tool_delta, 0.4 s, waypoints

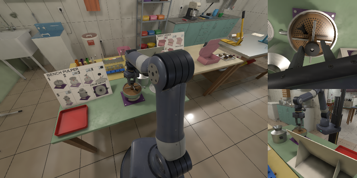R -14 491 505, 0 100 2, -75 1 -66, 43. Camera 675, 0 75 66, 100 0 0

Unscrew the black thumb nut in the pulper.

R499500500500500511479
